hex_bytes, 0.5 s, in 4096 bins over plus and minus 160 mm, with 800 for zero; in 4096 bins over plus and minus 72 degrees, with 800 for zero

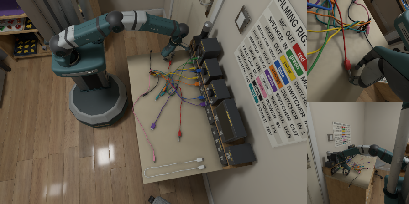R 141 975 720, 25 95 20, -89 30 -34, 12, tips 16 27 124, 15 66 125, 6 43 70. Base. Camera 996, 3 92 38, 100 -4 0

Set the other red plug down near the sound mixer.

7FE7F67CB800800800DF28008008008008008008067FE81C800800800
